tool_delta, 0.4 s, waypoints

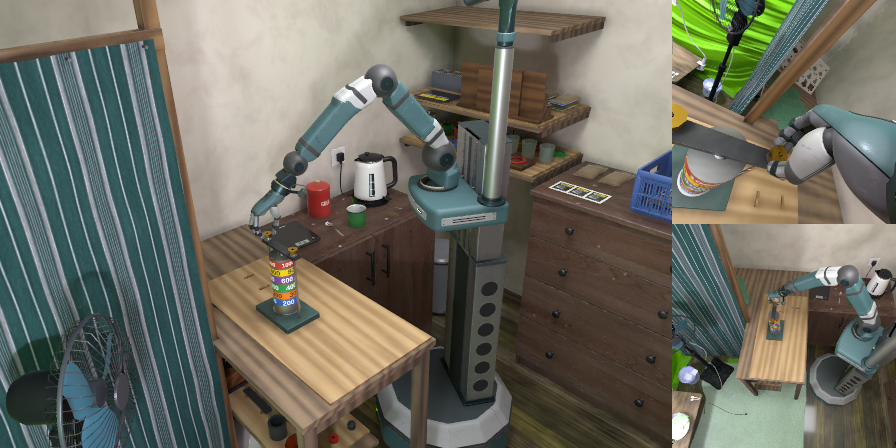R -256 830 1548, -1 100 0, -94 -1 -34, 22, tips 15 28 124, 24 64 125, 6 65 125. Base. Camera 1116, -2 46 89, 100 5 0

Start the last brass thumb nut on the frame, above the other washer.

R500500503500500500485t501518495i499493498m500490497 B500500500
